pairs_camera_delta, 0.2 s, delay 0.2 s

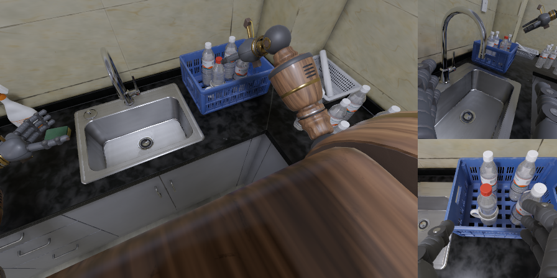R 106 -321 776, -37 -18 91, 87 -42 27, 91, tips 0 -55 145, 23 53 147, 0 53 147, -23 54 146. L -510 -36 657, 67 -58 47, 74 48 -46, 126, tips 0 76 145, 23 -74 147, 0 -74 147, -23 -74 147. Camera 1594, 0 -55 -83

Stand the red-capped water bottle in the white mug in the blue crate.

R: position x=-2 y=-1 z=+1 rotation rx=+0.0 ry=+0.0 rz=+0.0 grip=+1 thumb thumb_x=+0 thumb_y=+0 thumb_z=+0 index index_x=+0 index_y=+1 index_z=+0 middle middle_x=+0 middle_y=+1 middle_z=+0 ring ring_x=+0 ring_y=+0 ring_z=+0 | L: position x=-2 y=+0 z=+1
